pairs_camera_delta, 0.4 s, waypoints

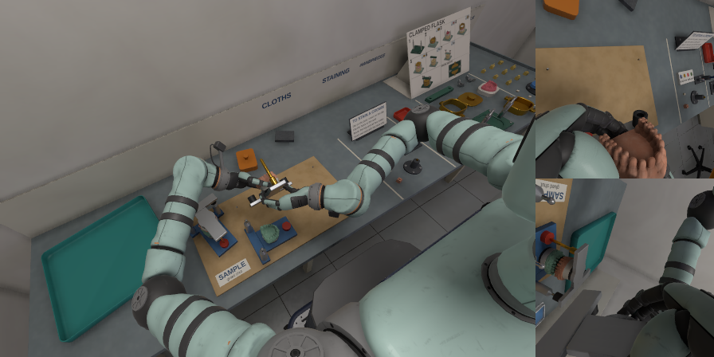R 17 33 682, -51 -37 78, -84 42 -34, 47, tips 13 10 105, 20 70 105, 5 70 105. L 0 18 688, 97 20 -13, -12 -10 -99, 49, tips 12 -9 104, 19 -72 105, 5 -70 105. Base. Camera 827, -8 -59 -80

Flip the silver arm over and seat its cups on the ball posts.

R: position x=+0 y=+0 z=+0 rotation rx=-0.2 ry=+0.0 rz=+0.0 grip=-15 thumb thumb_x=+3 thumb_y=+38 thumb_z=-12 index index_x=-2 index_y=-22 index_z=-4 middle middle_x=+0 middle_y=-19 middle_z=-5 | L: position x=+0 y=-1 z=-2 grip=+2 thumb thumb_x=+0 thumb_y=+2 thumb_z=+0 index index_x=+0 index_y=-2 index_z=+0 middle middle_x=+0 middle_y=-2 middle_z=+0 | base forward=+0 left=+0 turn_left=+0.0
